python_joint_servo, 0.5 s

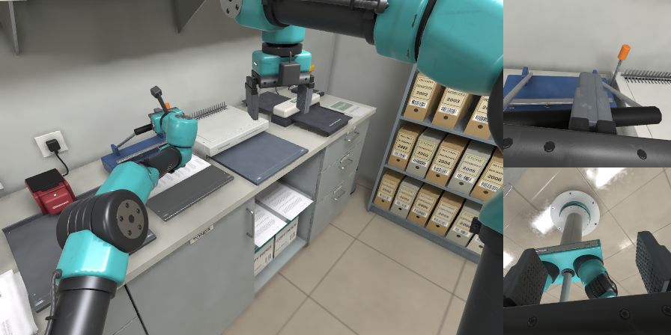R joints -24 13 83 -18 92 24, 524 -231 431, 0 0 -100, 0 -100 0, 94. L joints -18 71 44 -120 46 110, 977 12 261, 94 33 -9, 33 -94 1, 0. Camera 54 -27 639, 79 -25 -57, -30 -95 0
right.servo_j([-0.414, 0.229, 1.452, -0.319, 1.604, 0.426])
right.gripper.move(0.094)
left.servo_j([-0.320, 1.239, 0.767, -2.091, 0.798, 1.921])
left.gripper.move(0.000)

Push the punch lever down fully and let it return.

right.servo_j([-0.413, 0.230, 1.451, -0.320, 1.604, 0.426])
left.servo_j([-0.329, 1.211, 0.935, -1.943, 0.792, 1.945])
